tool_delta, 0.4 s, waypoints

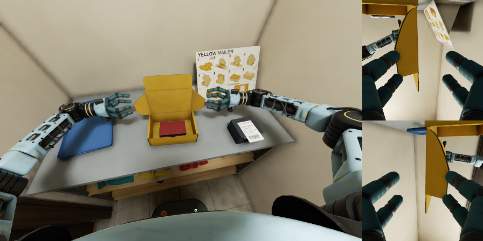R 141 404 450, -99 10 11, -11 0 -99, 58, tips 19 -37 131, 19 37 131, -19 37 131, -19 -37 131. L -250 404 410, 94 9 32, -32 0 95, 58, tips 19 37 131, 19 -37 131, -19 -37 131, -19 37 131. Base. Head -6 52. Camera 1392, 0 79 61, 100 0 0

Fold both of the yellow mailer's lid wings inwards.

R495480524485500499501t500500500i500500500m500500500r500500500 L497518525515501501499t500500500i500500499m500500500r500501500 B500500500 E505501
